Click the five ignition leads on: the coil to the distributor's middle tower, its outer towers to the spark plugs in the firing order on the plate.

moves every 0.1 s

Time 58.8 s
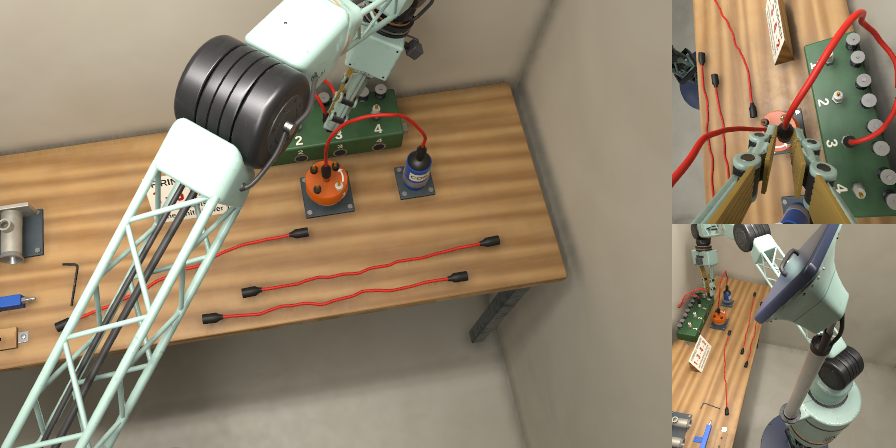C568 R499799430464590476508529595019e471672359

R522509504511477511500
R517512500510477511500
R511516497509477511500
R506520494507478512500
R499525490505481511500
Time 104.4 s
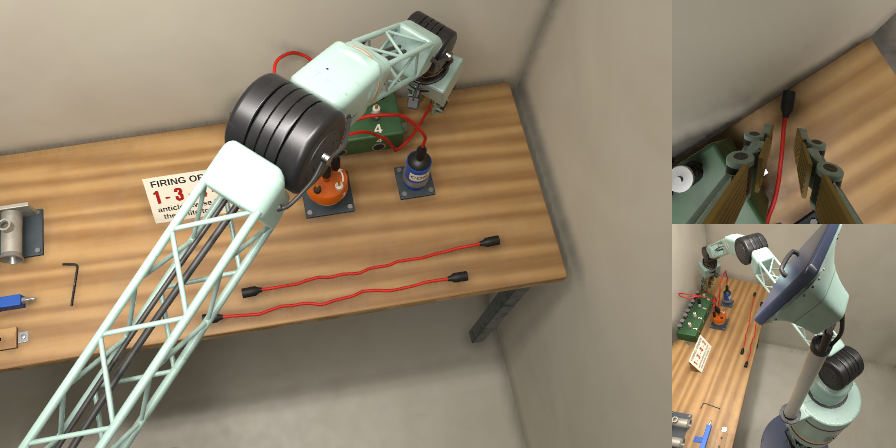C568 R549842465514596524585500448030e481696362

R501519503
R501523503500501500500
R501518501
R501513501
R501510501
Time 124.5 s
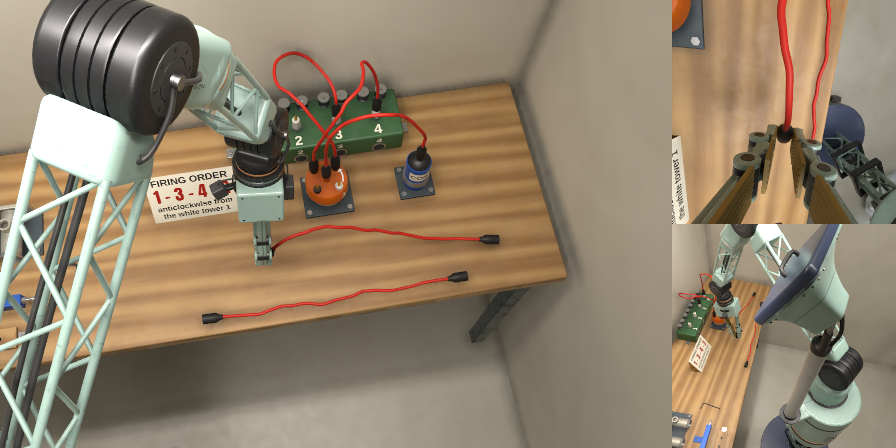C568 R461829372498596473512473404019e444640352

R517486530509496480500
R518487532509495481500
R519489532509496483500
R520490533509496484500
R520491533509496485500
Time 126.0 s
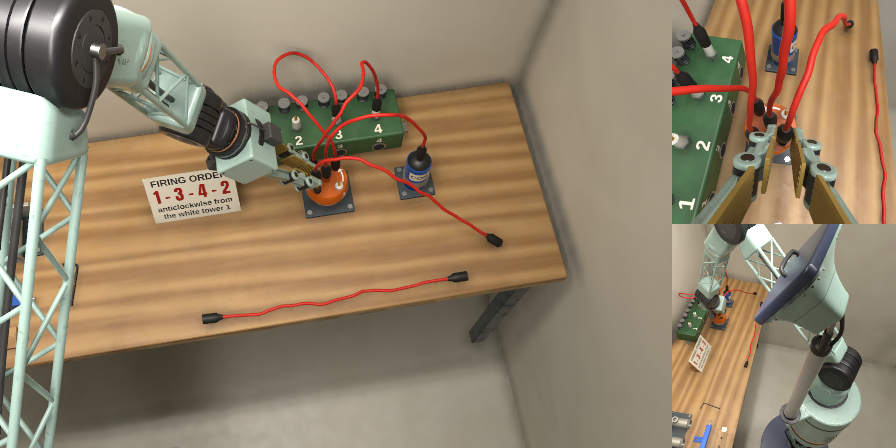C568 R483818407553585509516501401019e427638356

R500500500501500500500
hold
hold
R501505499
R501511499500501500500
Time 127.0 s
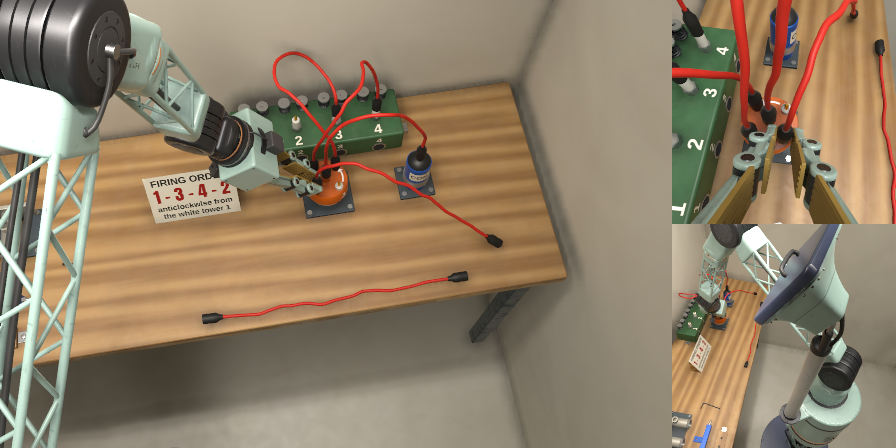C568 R483826407552585509515501401019e428644360

R501515501500500501500
R502517500500500502500
R503519500500500503500
R503517500499500504500
R503517500499500504500
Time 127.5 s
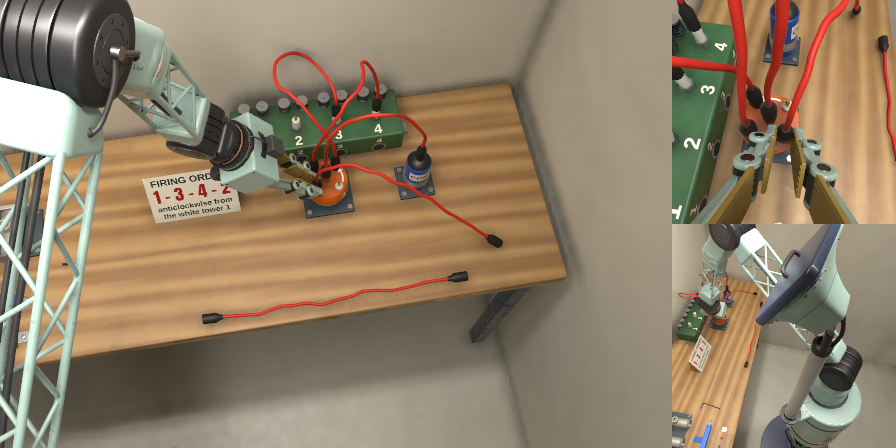C568 R483829407552585509515501401019e429646362

hold
R503517500
R502516500
R501510500499500502500
R500504499502499499500
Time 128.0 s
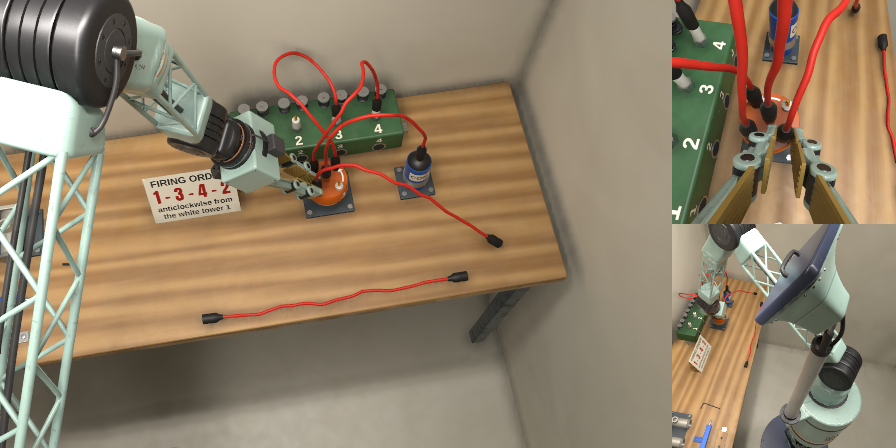C568 R483829407553585509515502401019e428646362

R500500500
R500498500
hold
R500498499
hold
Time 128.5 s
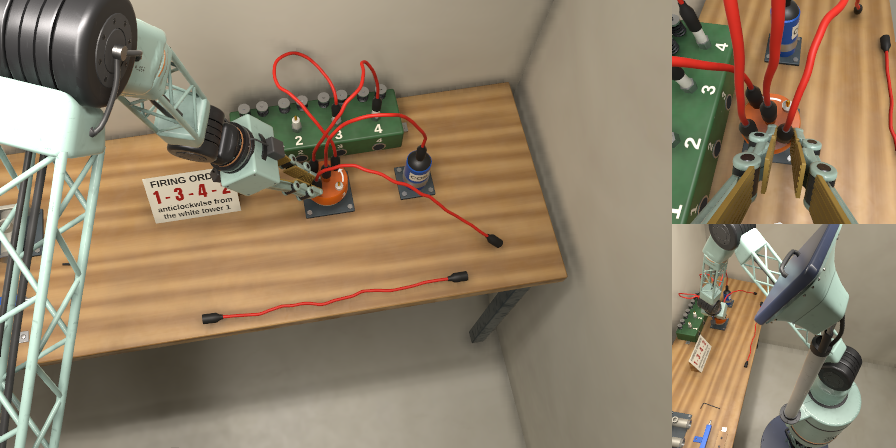C568 R483829407553584512516504401019e429646362

hold
hold
R500498500501499499500
R500498500
R500498500498501500510
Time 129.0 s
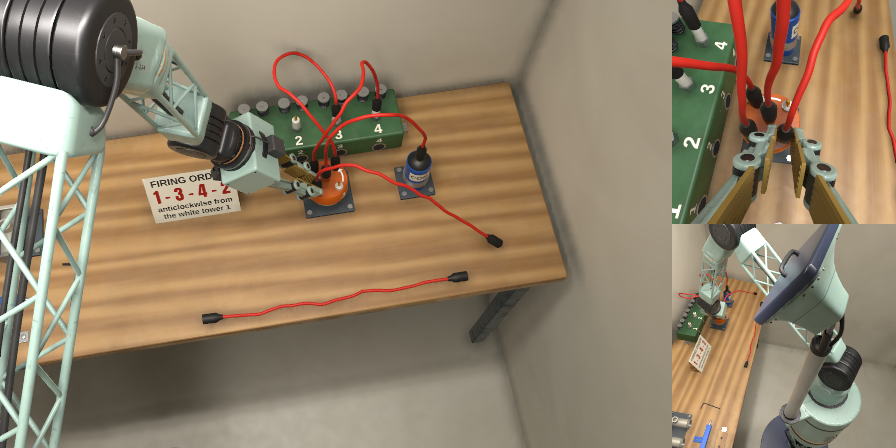C568 R483829407552585508515501401019e429646361

hold
hold
hold
hold
hold
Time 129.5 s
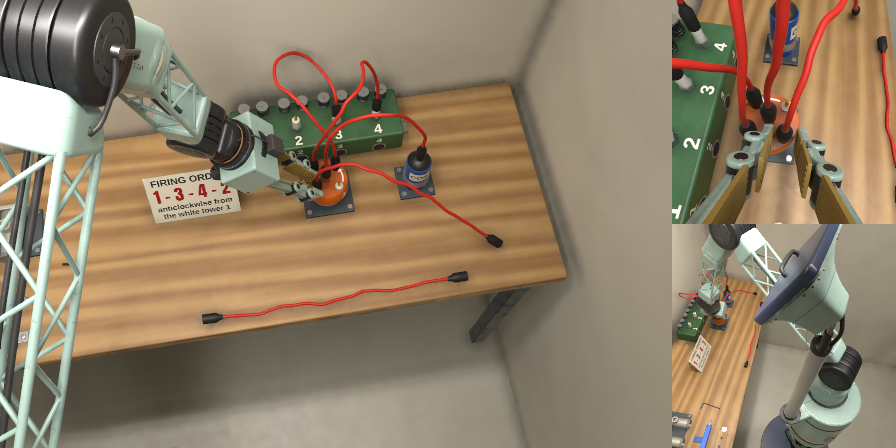C568 R483828407553585509515501401030e428645362

hold
hold
R494492499
R490483498
R490475497501500500500
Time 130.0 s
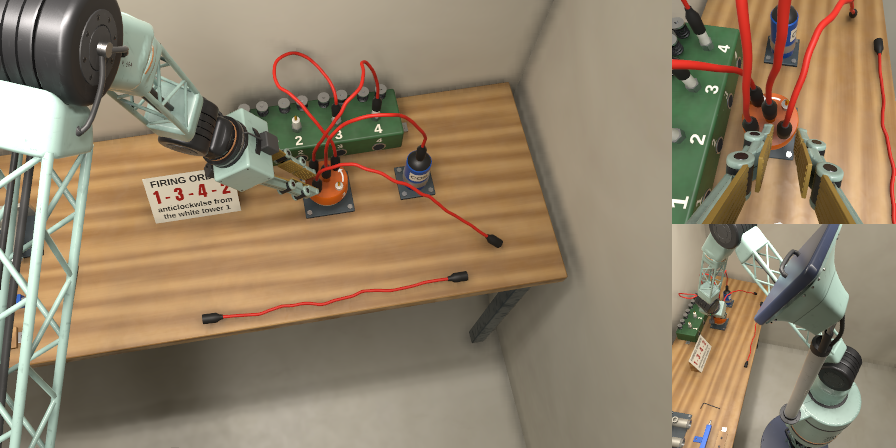C568 R480823407553584510515502401030e426642360

R495473497501500501508
R501469491
R508465486498501502500
R515468480497501504500
R523475476495502505500
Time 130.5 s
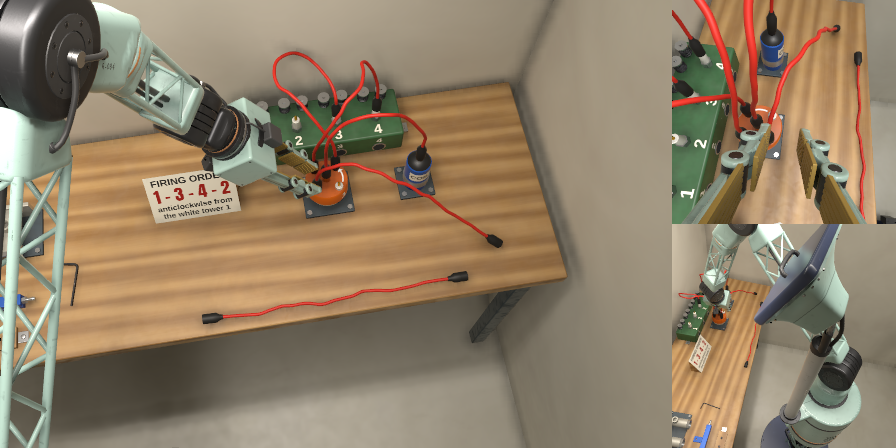C568 R484806399549587508515501401038e427627347

R534483474494504505500
R543490474493505504500
R553498475493506504500
R558503477493507504500
R562507480493507504500
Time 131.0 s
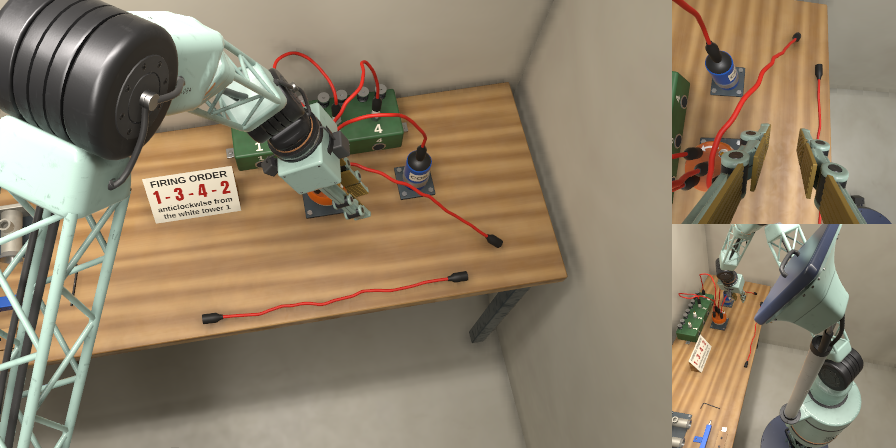C568 R510804386541591493505490401038e445625337

R562508483493507504500
R563509488493506504500
R564511492493505505500
R564515497493504506500
R562521502493502506500
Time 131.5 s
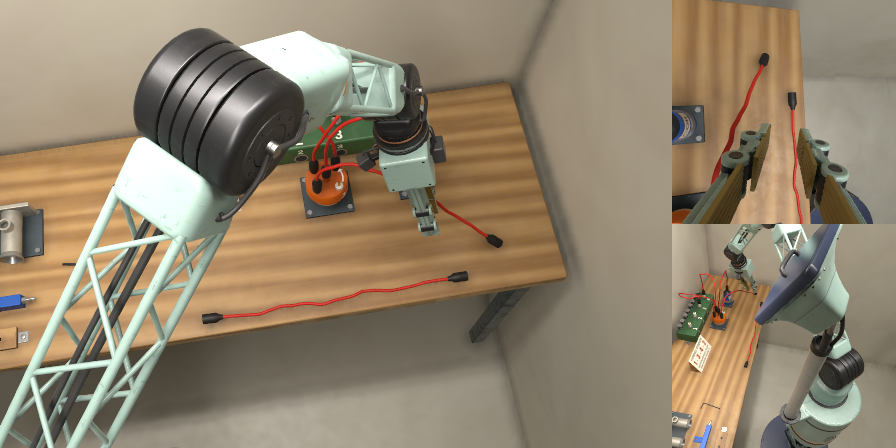C568 R544810381526594477497477403038e471641337

R559527507494499506500
R555531509495498505500
R551534510496497504500
R548537511497496504500
R542536510499496503500
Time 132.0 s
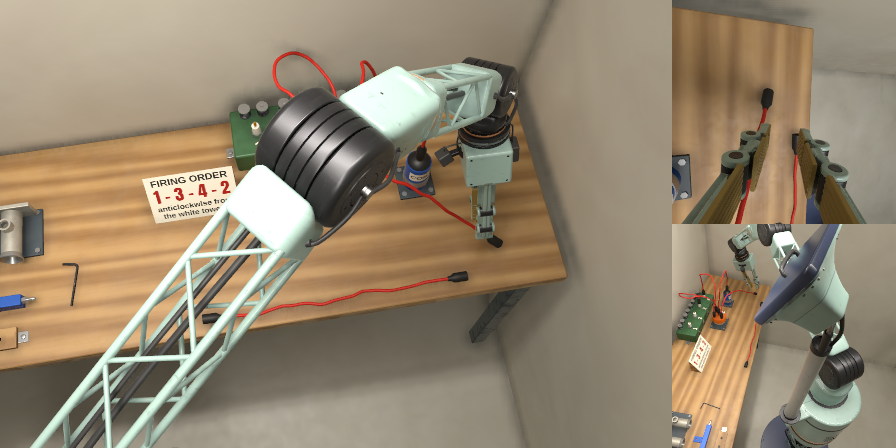C568 R572827386513594468505468406038e495674342

R535535509501497501500
R526529507501498499500
R519525506
R510515503
R503506501
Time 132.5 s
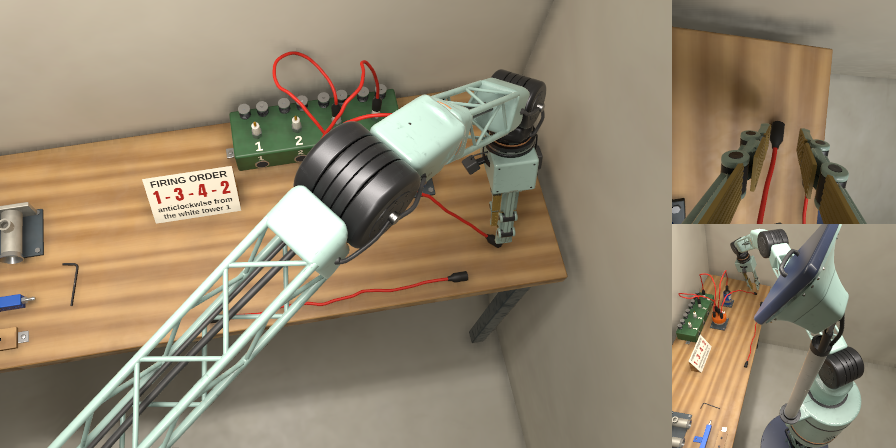C568 R583839388512594469507468406038e504696344

R500500501502499498500
hold
hold
hold
hold
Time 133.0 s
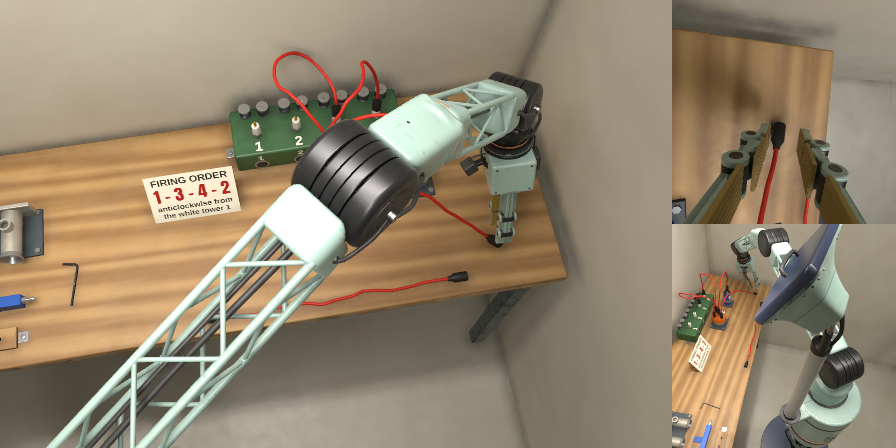C568 R583839388513595470507469405038e503694344

R501508499500501498500
R501517498500501497500
R501521497
R501518497
R501514497
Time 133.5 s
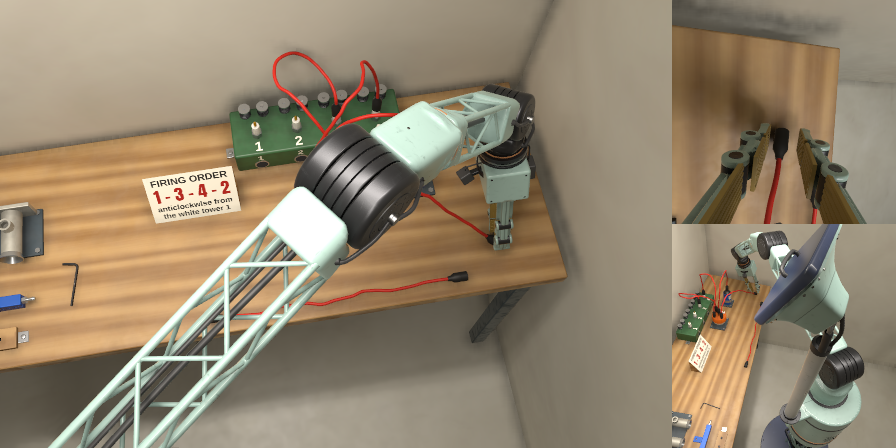C568 R583848387515594470505469405038e504698345

R500511498
R500506499
R500504500
hold
R500501500501500500462
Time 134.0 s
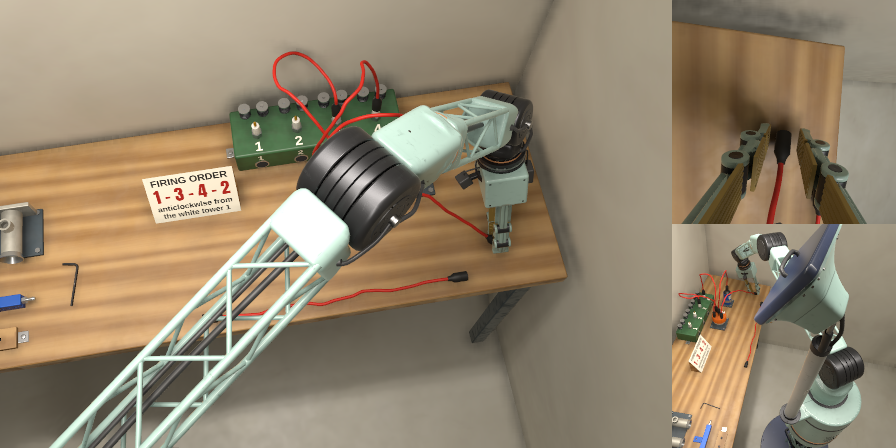C568 R583851387515594470505469405038e504700345

hold
hold
hold
R500499500
hold
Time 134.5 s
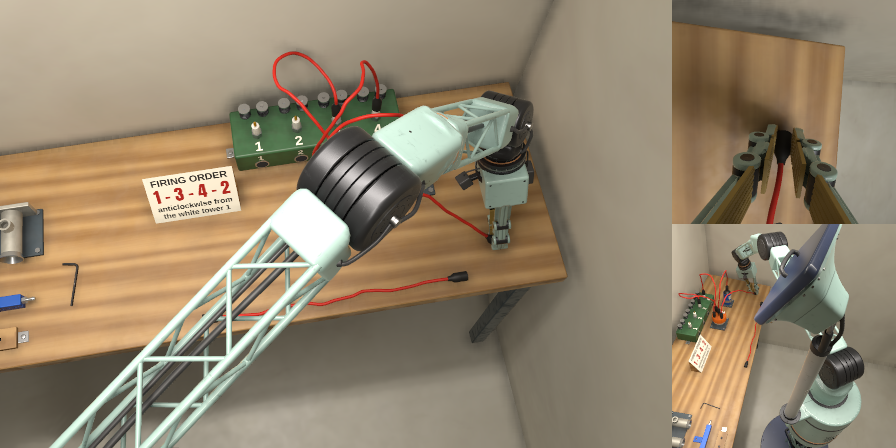C568 R584850387515594471505470405019e504699345

hold
hold
R499485500499497499500
R496468500499494499500
R491451501499490499500
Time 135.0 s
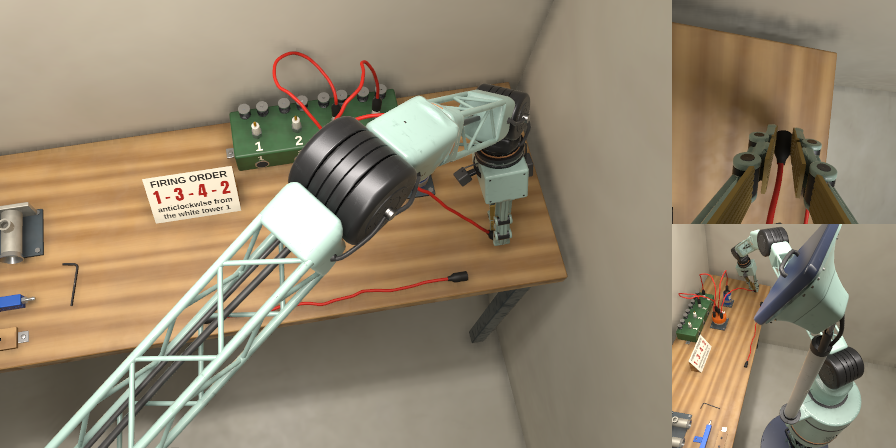C568 R582841387519594472511469406019e502693344

R488446502498488500500
R483441503496485501500
R478439505495483501500
R473439508494481501500
R470440510494480502500
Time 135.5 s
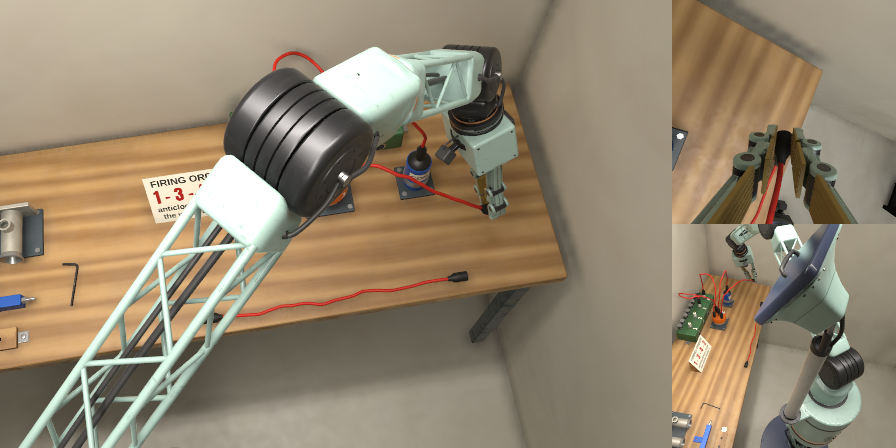C568 R571809390529592475541464416019e488662341

R468443513493479502500
R466445515492478502500
R463447518492477503500
R461449519491476504500
R460451521490474504500
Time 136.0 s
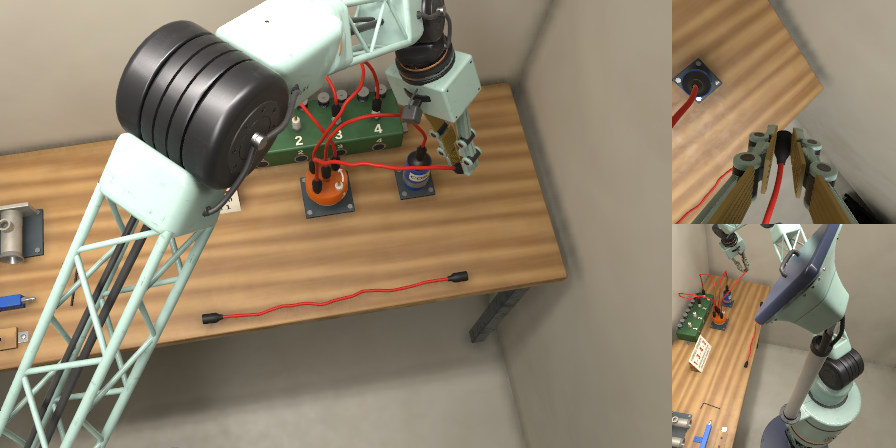C568 R552780399536590478574457448019e468639338

R459455523490474504500
R458459523490474504500
R458464522490473504500
R459469521489473504500
R459472520489474504500
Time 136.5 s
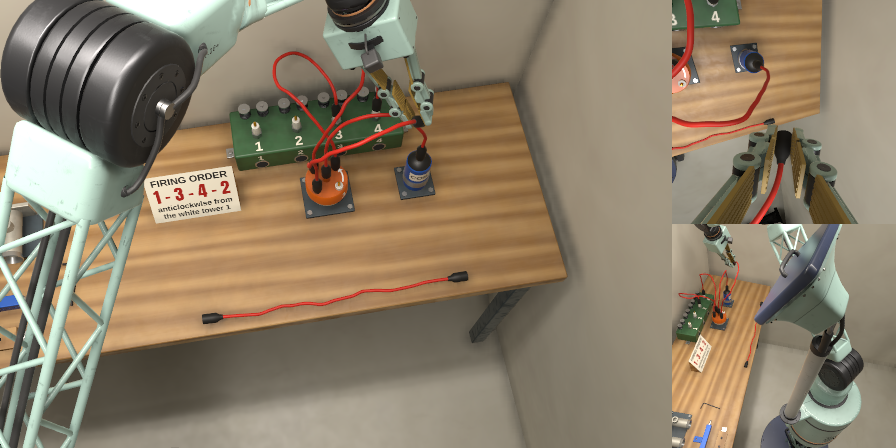C568 R529759411542589481590457499019e449626336

R459477520489474504500
R459481518490474503500
R459486518490474503500
R458490516490474502500
R458496515490474502500
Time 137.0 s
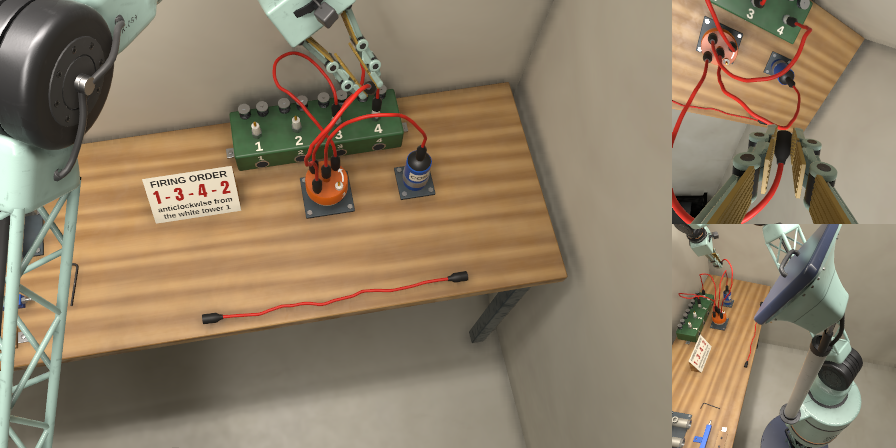C568 R506751420547587486579466551019e433619336

R458499514490473501500
R459504513490473501500
R459507512490474500500
R458512512490474500500
R457517511490474499500
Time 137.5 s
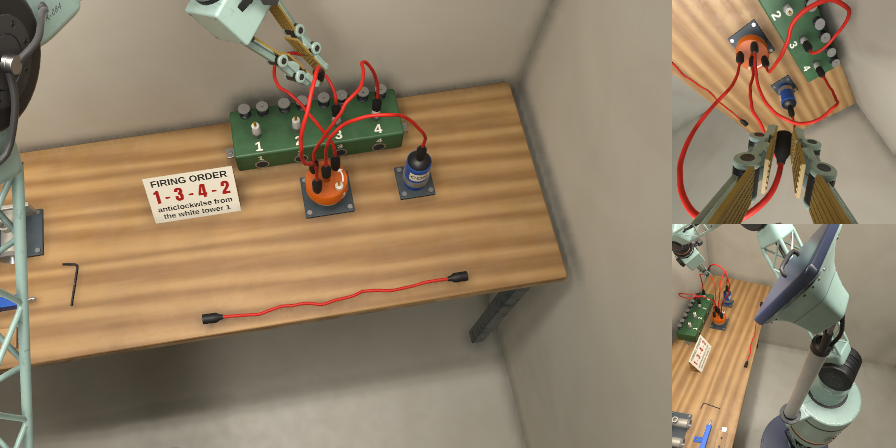C568 R484755427553585495542479588019e419616337

R457523510491474498500
R457528509491473498500
R459536509491473497500
R461543510491474496500
R465551511492477496500
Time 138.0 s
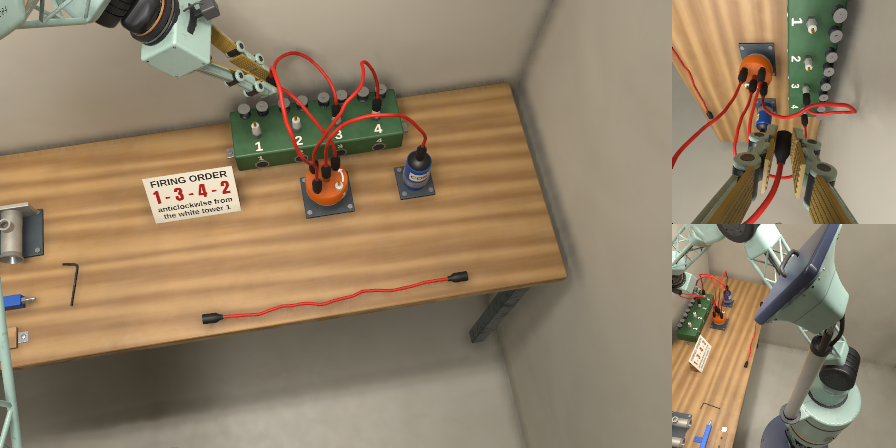C568 R461774433559580508493496600019e405620344

R470556512494479496500
R481559513496483497500
R492559513498486497500
R505554515500491499500
R516547515502495500500
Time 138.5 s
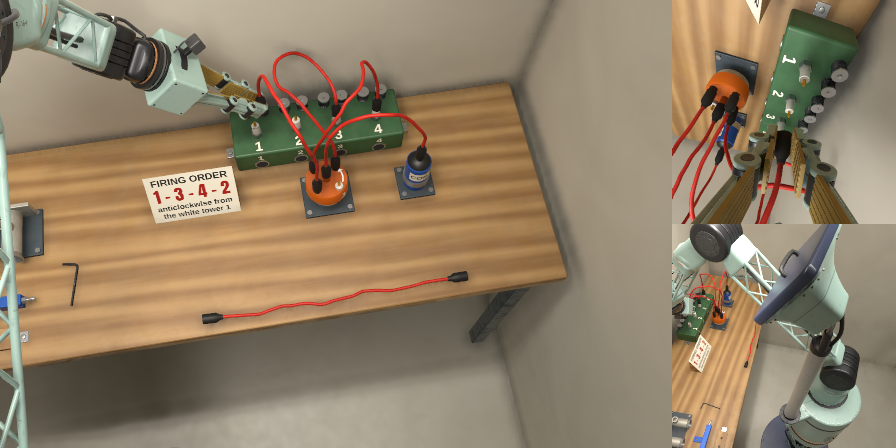C568 R456805440562577517468504595019e400638361

R526536513503497500500
R531525512
R531514509
R529506507
R518502504
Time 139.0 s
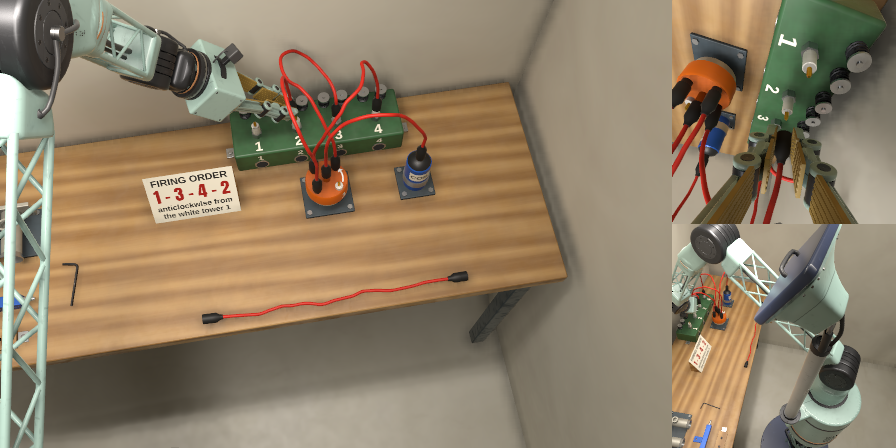C568 R470815446561577520466502594019e410649368

R507500501
hold
hold
hold
hold
hold
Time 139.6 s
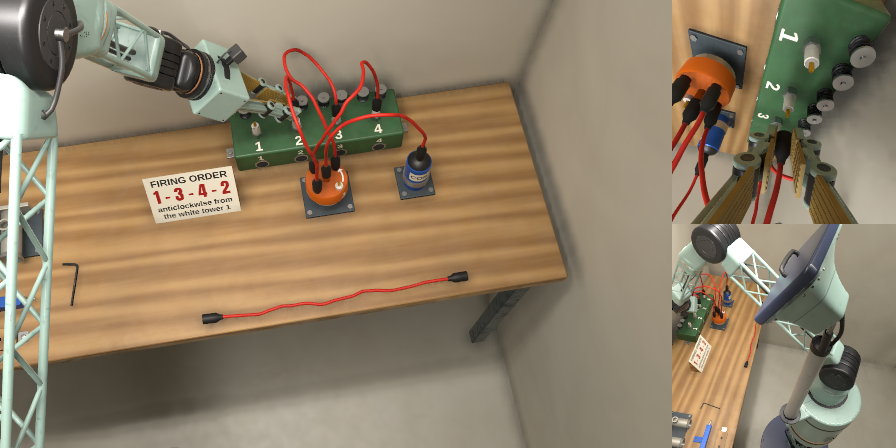C568 R471815446561576521466501594019e411650368

R500506500499499500500
R500511500
R500514501
R500512500
R500511500
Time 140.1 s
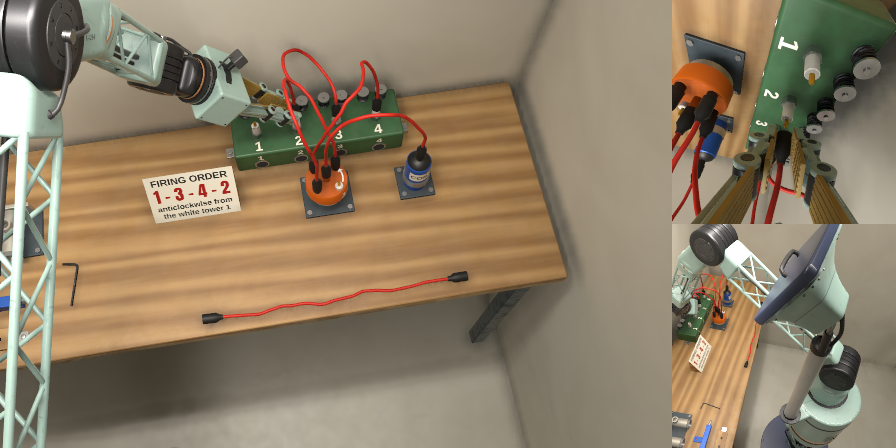C568 R471820446561576520466503594019e412653370

R500512500
R501514500500500501500
R501515501
R502517500499499503500
R503521501498499504500
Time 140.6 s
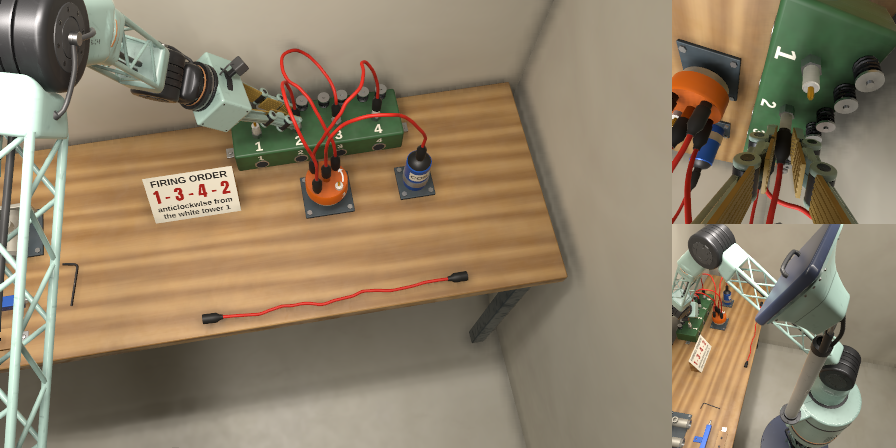C568 R471825446561576521465502594019e412657372

R503521500498500504500
hold
hold
R501510500499500501500
R500504500500500500500
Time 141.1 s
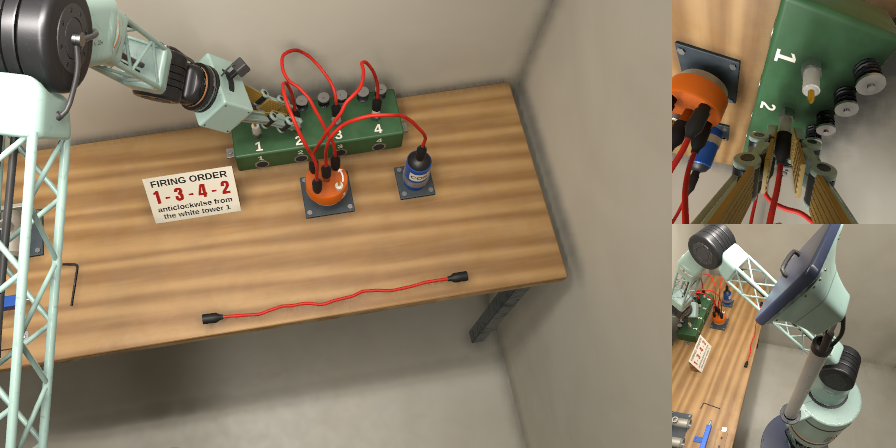C568 R471826446561576521465502594019e412658373

R500501500499500500500
R501499500
R501498499
hold
hold
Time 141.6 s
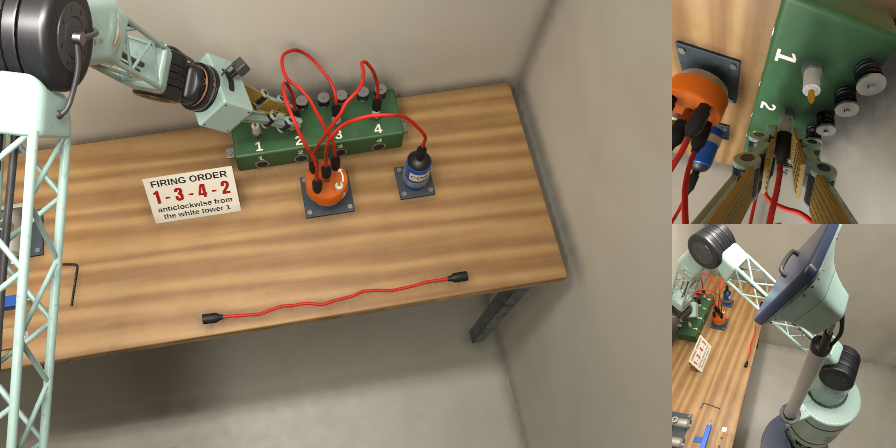C568 R471826446561577521465502594019e412657372

R500498500500500499510
hold
hold
hold
hold
hold
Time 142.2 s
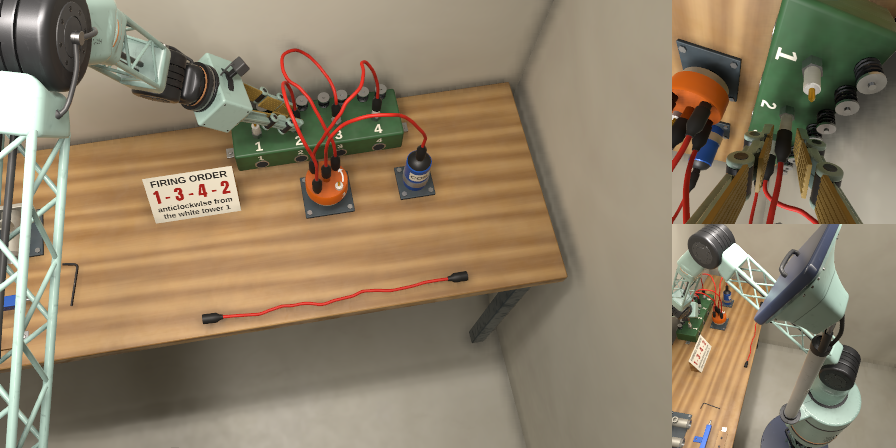C568 R471826446561576521465503594030e412657372

R494493497
R487485495
R482478491
R482478486500499500508
R487482478
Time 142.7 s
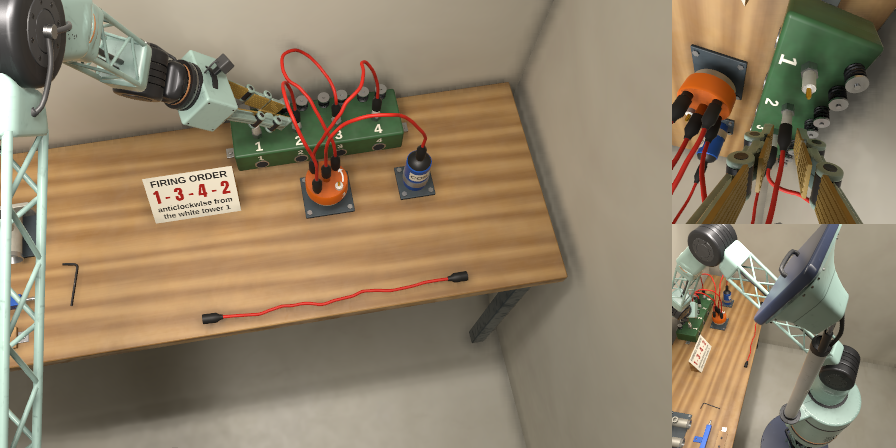C568 R464818442561576522464502593030e407649368

R493485472
R501490465499500499500
R506494457
R510496450499501498500
R513499445499502498500
